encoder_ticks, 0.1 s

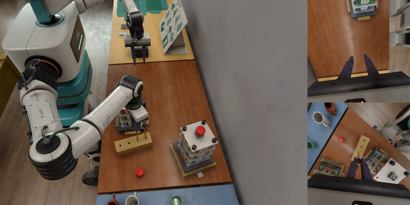R joints 115 67 -119 128 -84 79 30, 347 -272 191, -2 2 -100, -47 88 3, 16. L joints 92 43 -94 119 -90 87 -14, 380 150 179, 0 0 -100, -100 0 0, 41. Torso joints 385. Base. Camera 391 -721 931, 5 61 -79, 100 -9 -1
3359,2806,698,3503,1095,2951,2391,16,3093,2533,973,3406,1020,3034,1894,41,385,0,0,2048

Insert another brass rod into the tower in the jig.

3398,2808,736,3497,1152,3005,2384,13,3093,2533,973,3406,1020,3034,1894,41,385,0,0,2048
